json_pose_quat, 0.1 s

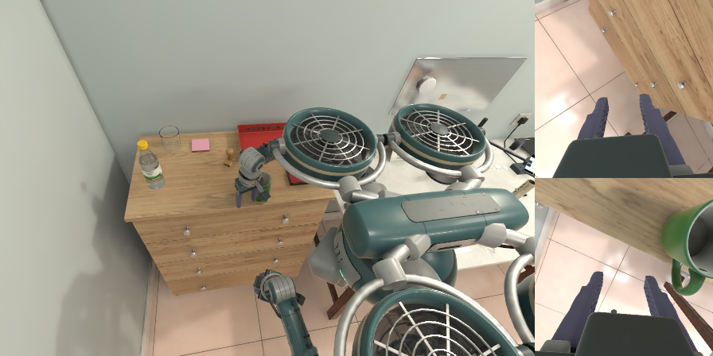R 332 -310 1033, 4 -10 -99, -94 -34 0, 48. L 318 -60 932, 11 -41 -91, -44 -84 33, 36. Camera 416 238 1800, -17 -63 -75, -98 18 8
{"right": {"position": [0.332, -0.310, 1.033], "rotation": [0.032, 0.818, -0.572, 0.046], "gripper": 0.048}, "left": {"position": [0.318, -0.060, 0.932], "rotation": [0.193, 0.953, -0.211, 0.100], "gripper": 0.036}}

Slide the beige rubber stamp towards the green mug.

{"right": {"position": [0.353, -0.363, 1.045], "rotation": [0.042, 0.851, -0.516, 0.089]}, "left": {"position": [0.321, -0.098, 0.942], "rotation": [0.269, 0.902, -0.292, 0.169]}}
